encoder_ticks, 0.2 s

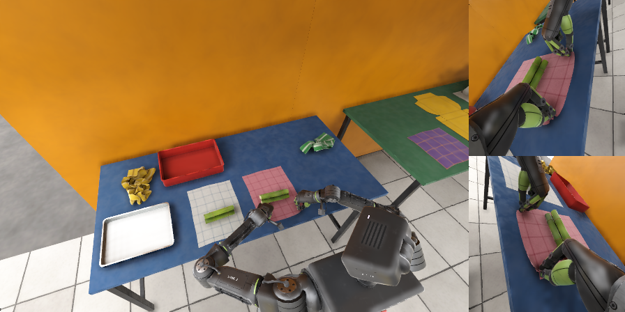R joints 39 43 -49 120 50 -69 15, 433 -101 816, 1 3 -100, 71 70 3, 0, tips 14 40 125, 22 49 125, 6 51 126, -10 40 58, -21 40 52. L joints 55 48 -69 119 52 -59 23, 432 93 815, 3 -3 -100, -69 72 -4, 0, tips 15 -46 124, 25 -45 124, 5 -45 125, -10 -41 57, -22 -41 51. Torso joints 353. Base. Camera -35 405 1909, 64 -19 -74, -31 -95 -2
2494,2534,1491,3408,2621,1258,2216,0,14,40,125,22,49,125,6,51,126,-10,40,58,-21,40,52,2669,2594,1265,3407,2643,1377,2313,0,15,-46,124,25,-45,124,5,-45,125,-10,-41,57,-22,-41,51,353,0,0,2048

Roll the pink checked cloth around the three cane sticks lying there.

2492,2533,1489,3406,2621,1259,2215,0,19,72,110,19,34,118,5,35,117,-10,41,56,-21,40,52,2668,2595,1265,3408,2643,1377,2313,0,18,-73,111,20,-36,120,5,-33,117,-10,-43,56,-21,-41,51,353,0,0,2048
